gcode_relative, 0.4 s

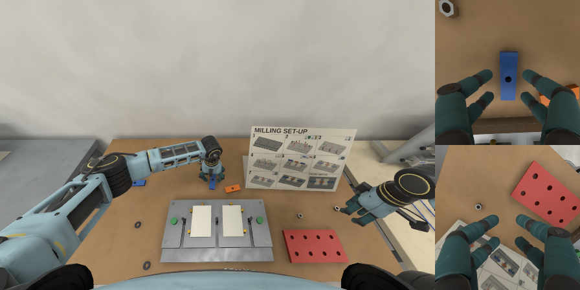R 271 -450 158, 0 0 -100, -57 82 0, 22, tips 19 -19 131, 19 19 131, -19 19 131, -19 -19 131. L 461 22 42, 0 0 -100, -8 -100 0, 40, tips 19 28 132, 19 -28 131, -19 -28 131, -19 28 131. Base. Head 0 50. Camera 130 -2 668, 64 0 -76, 0 -100 0

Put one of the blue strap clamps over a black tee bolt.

T1 G91 G1 X0.0 Y0.0 Z0.0 A0.0 B0.0 C0.0 S22.4
T2 G91 G1 X-1.8 Y-1.6 Z-23.6 A0.1 B0.1 C-0.5 S40.0
